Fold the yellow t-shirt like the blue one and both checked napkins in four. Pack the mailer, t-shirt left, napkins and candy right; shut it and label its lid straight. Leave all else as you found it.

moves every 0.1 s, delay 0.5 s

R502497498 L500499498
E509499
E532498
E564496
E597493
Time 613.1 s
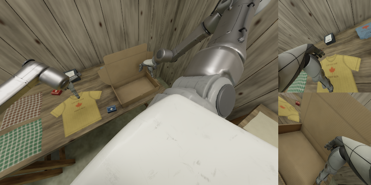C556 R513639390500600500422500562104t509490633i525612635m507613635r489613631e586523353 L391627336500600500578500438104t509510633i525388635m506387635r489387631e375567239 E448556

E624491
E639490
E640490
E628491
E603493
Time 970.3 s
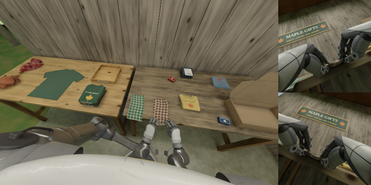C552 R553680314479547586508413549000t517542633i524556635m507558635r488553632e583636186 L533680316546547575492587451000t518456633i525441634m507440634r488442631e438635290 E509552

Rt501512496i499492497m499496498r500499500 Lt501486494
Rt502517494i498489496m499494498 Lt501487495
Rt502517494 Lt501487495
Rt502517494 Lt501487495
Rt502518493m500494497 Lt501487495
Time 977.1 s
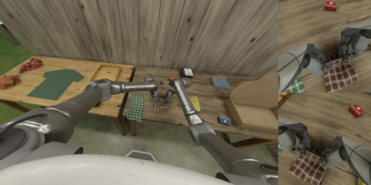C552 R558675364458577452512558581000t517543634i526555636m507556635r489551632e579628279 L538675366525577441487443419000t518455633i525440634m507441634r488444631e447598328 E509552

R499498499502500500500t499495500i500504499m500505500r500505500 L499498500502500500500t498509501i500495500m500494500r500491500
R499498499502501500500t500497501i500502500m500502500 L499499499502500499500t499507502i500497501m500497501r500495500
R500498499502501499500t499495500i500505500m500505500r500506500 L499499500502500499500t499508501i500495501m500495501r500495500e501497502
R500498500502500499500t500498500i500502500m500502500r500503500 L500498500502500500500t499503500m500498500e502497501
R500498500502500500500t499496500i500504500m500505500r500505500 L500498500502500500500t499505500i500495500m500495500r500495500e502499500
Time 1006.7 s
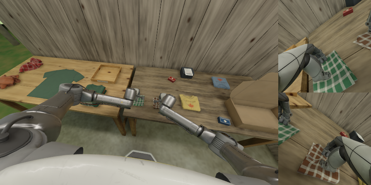C552 R546678360496600502516499599024t516534632i525573634m506575634r489576632e601628265 L494678372504600500484501401043t514478634i525419636m507419636r489420632e408598322 E509552

hold
hold
Rt500497500i500503500m500502500r500503500 Lt500503500i500497500m500498500r500497500
hold
Ri500502500
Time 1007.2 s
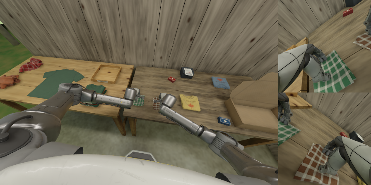C552 R546678360496600502515499599047t513519634i525583635m506583635r489583632e601628265 L494678372504600500484501401049t513481634i525417636m507416635r489417632e407598322 E509552

hold
L500500499
R500501499 L500501499
R500502499 L500502499
hold
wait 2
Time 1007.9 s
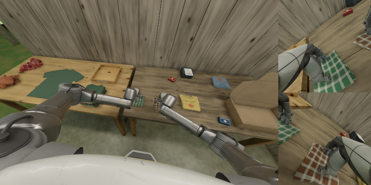C552 R546678360496600502515499599055t513515634i525586635m506586635r489587632e601627265 L494678372504600500484501401053t513484634i525414636m507414635r489414632e407598322 E509552

Lm499499500
L500500499
L500501499
Rm500501500 L499502499
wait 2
L500502499i499499500m500499501
hold
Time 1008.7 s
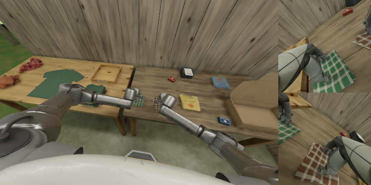C552 R546678360496600502515499599055t513515634i525586635m506586635r489587632e601628265 L494679372504600500484501401054t513484634i525414636m506414635r489414632e408598322 E509552

L499502498
hold
L499503499i500499500
hold
Lt500499500i501501500m500501501r500501500
Lt500493500i500503500m500501500r500504500
L499502498t501486498i500507499m500503499r500505500
Lt501482497i499510499m500505499r500505500
Lt501486498i500509499m500506500r500505500
Rm500499500 L500502499t499495500i500505500r500505500
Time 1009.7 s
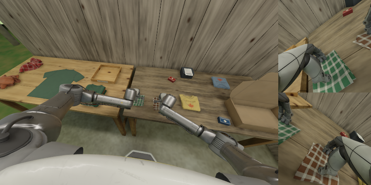C552 R546678360496600502515499599055t513515634i525586635m506587635r489587632e601628265 L494679372504600501484501401054t513485634i524414636m506414635r489414632e408599322 E509552

Lt499501501m500503501r500504500
Lt498504501i500499500m500501501r500501500
Lt498508501i500497501m500499501r500497500
Lt498510501i500495501m500498501r500495500
Lt498509501
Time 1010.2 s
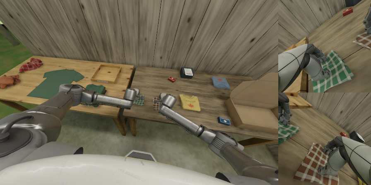C552 R546678360496600502515499599055t513515634i525586635m506587635r489587632e601628265 L494679372504600500484501401031t516468632i524423635m506419634r489420632e408599321 E509552

L499503498t499507501i501495500m500498501
Lt499506500m500498501
Lt499505500i501496500
Lt500501500i500501500m500500501r500501500
Lt501493499i500503500m500501500r500505500
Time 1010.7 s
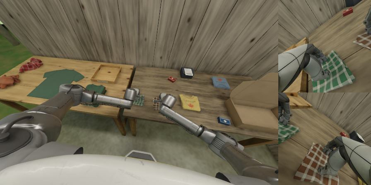C552 R546678360496600502515499599055t513515634i525586635m506586635r489587632e601628265 L494679372504600501484501401037t515474634i524423635m506420635r489421632e408599321 E509552

Lt501484498i499507499m500503500
L500502498t502477495i499511498m500505499
Lt501481495i499511498m500506499r500503500
Rm500501500 L500503498t500491498m500505500r500504500
Lt498501501i500501500r500505500
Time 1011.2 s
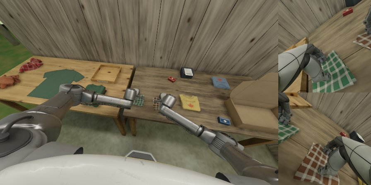C552 R546678360496600502515499599055t513515634i525586635m506586635r489587632e601628265 L494679372504600501484501401043t514480634i525419635m506420635r489419632e408599322 E509552

Lt498506503i500498501r500504500
Lt498506502r500503500
Lt498506502i501497501m500500501r500500499
L499503498t498509502i501495502m500498502r500496500
Lt498511502i501494502m500497502r500494500
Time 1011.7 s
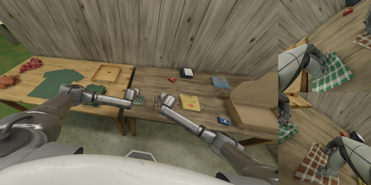C552 R546678360496600502515499599055t513515634i525586635m506586635r489587632e601628265 L494679372504600501484501401012t518457630i524432633m506426634r489427632e408599321 E509552

L499503498t498510501i500494501
L499503498t498509501i500494501m500497501
Lt499507501i501494501m500497501
Lt499506501i501494501m500497501
Lt500502501i501498501m500500501r500501500
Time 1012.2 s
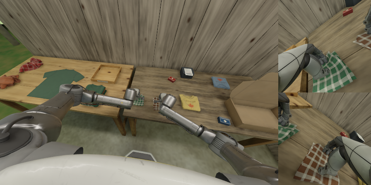C552 R546678360496600502515499599055t513515634i525586635m506587635r489587632e601628265 L494679372504600501484501401022t516467633i524429635m506427634r489427631e408599321 E509552

L499502498t500496499i500501500r500505500
Lt501489498i500505499m500502500r500506500
L500503499t501485496i499508498m500504499
Lt501487497i499508498
Lt500488496i499508498m500505499r500502500
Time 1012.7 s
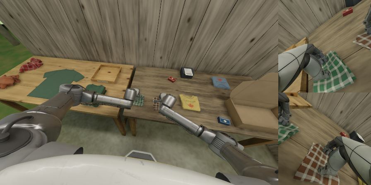C552 R546678360496600502515499599055t513515634i525586635m506587635r489587632e601628265 L494679372504600500484501401033t515474634i525425635m506425635r489424631e408599322 E509552

Lt500490497r500502500
L499502498t500492498i500505499m500504500r500503500
L499502498t499497500i500502500
Lt498501501r500503500
Lt498502501i500501500r500503500
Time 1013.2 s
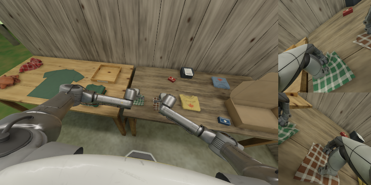C552 R546678360496600502515499599055t513515634i525586635m506587635r489587632e601628265 L494679372504600500484501401012t517459631i524434633m507428634r489430631e408599321 E509552

L499503498t498503502i500500501m500501501
Lt499502501
Lt499495499i500503500m500503501r500501500
Lt500492497i500504499m500504500r500502500
Lt500489496i500506498m500505499
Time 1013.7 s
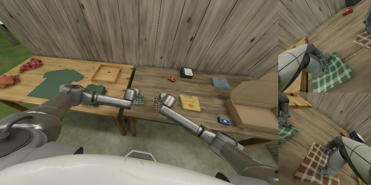C552 R546678360496600502515499599055t513515634i525586635m506587635r489587632e601628265 L494679372504600500484501401005t518455631i524437633m507432633r489434631e408599321 E509552

L500503498t500489496i499507498r500502500
Lt500488495i499508497m499504499
Lt500487495m499504499r500502500
Lt501487495i499508497
Lt501487495
Lt501487494i499509497
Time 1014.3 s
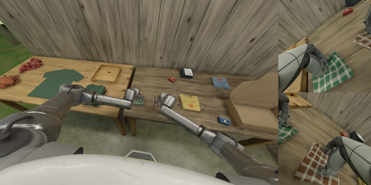C552 R546678360496600502515499599055t513515634i525586635m506587635r489587632e601628265 L494679372504600501484501401002t518455631i524438634m507435634r489437631e408599321 E509552

Lt501487494m500504499
Lt501487495
Lt501487495r500501500
L499502498t501486495
Lt501486495
Lt501486494i499510497m500504499r500501500
Lt501486494
Lt501486494
L500503499t501485494i498510496r500501500
Lt501485494i498511496m500504499
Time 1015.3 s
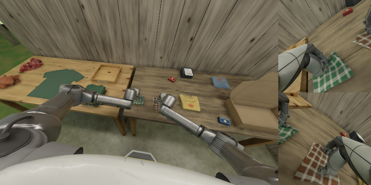C552 R546678360496600502515499599055t513515634i525586635m506587635r489587632e601628265 L494679372504600500484501401000t518454632i524439634m506438633r489440631e408599321 E509552

Lt501485494
Lt501485494
L499502498t501484494r500501500
Lt501485494
Lt500490496i499508497m500502499r500499500
L500503499t499501500i500502500m500499501r500495500
L500502499t498510502i500496501m500495502r500492500
L500501498t498511502i500495501m500494502r500493500
Lt498510502i500494501
L499501499t499507501i501494501m500494501
hold
L500501499t499505501i501495501m501495501r500499500
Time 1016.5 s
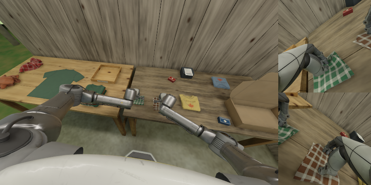C552 R546678360496600502515499599055t513515634i525586635m506587635r489587632e601628265 L494679372504600500484501401000t518456633i525439635m506439634r489439632e408599321 E509552

L500500499t499505500i500494500m501494501r500498500
Lt499506500i500494500r500498500
Lt499506500i500494500m500494501r500497500
Lt499505500i500494500m500494501r500497500
Lt499504500i500495500m500493501r500496500
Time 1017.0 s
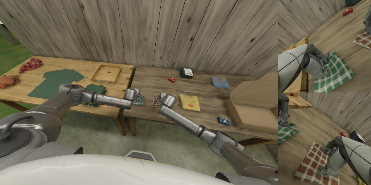C552 R546678360496600502515499599055t513515634i525586635m506587635r489587632e601628265 L494679372504600500484501401016t516466634i525434635m506434635r489433632e408599321 E509552

Lt499505500i500495500m500493501r500496500
L500501499i500496500m499493501r500497500
Lt499505500i500496500m499492501r500496500
hold
Lt499505500i500496501m500492501r500496500
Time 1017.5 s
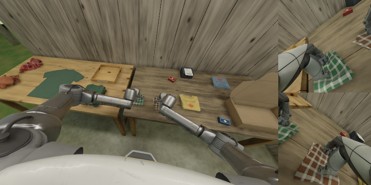C552 R546678360496600502515499599055t513515634i525586635m506587635r489587632e601628265 L494679372504600500484501401030t515473634i525426635m507428635r489429632e408599321 E509552

L499501499
Lt499504500i500496500m500493501r500497500
hold
Lt499504500i500496500m500494501r500496500
L500500499
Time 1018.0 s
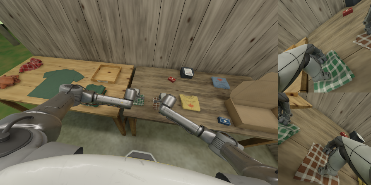C552 R546678360496600502515499599055t513515634i525586635m506587635r489587632e601628265 L494679372504600500484501401041t514478634i525420635m506421635r489423632e408599321 E509552

Lt499503500i499497500m500493500r500496500
Lt500500499i500499500
L500501499t500501500i500499500m501494500r500496500
hold
Lt500500501
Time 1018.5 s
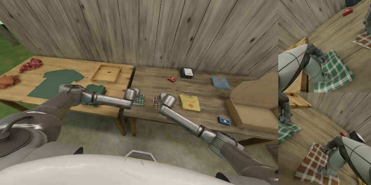C552 R546678360496600502515499599055t513515634i525586635m506587635r489587632e601628265 L494679372504600500484501401051t513483634i525415636m506416635r489418632e408599321 E509552

Lm500498501
Lt500496500i500502500m500499501r500503500
Lt501492499i500505499m499502500r500504500
Lt501488498i500507499m500503500r500504500
Lt500492499m500504500r500503500
Lt500497500r500504500
Lt499501500m500503500r500504500
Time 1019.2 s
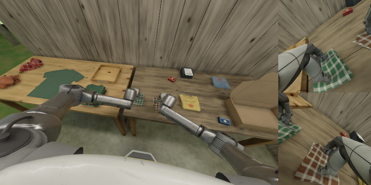C552 R546678360496600502515499599055t513515634i525586635m506587635r489587632e601628265 L494679372504600500484501401056t513484634i525413636m507410635r489413632e408599321 E509552

Lm500503500r500504500
Lt499502500
Li500500501
Lt499502501
L499500499
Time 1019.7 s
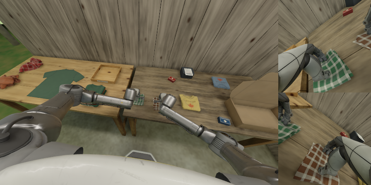C552 R546678360496600502515499599055t513515634i525586635m506587635r489587632e601628265 L494679372504600500484501401041t515474633i525420635m507413635r489419632e408599321 E509552

R500500500 Lr500501500
hold
Lm500501501
R500500499
Lr500501500
R499500497 L500500497i500501500m500502500
R499500494 L499500494t500499500
